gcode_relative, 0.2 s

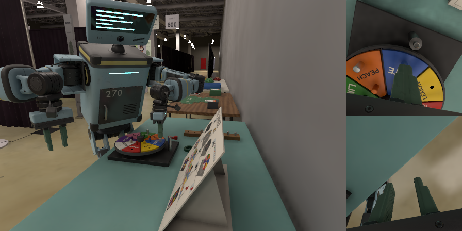R 419 -393 169, 0 0 -100, 13 -99 0, 32. L 428 32 100, 0 0 -100, 70 -71 0, 0. Base. Camera 1121 -467 433, -74 62 -27, 64 77 0

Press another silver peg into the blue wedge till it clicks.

T2 G91 G1 X0.3 Y-0.1 Z-5.5
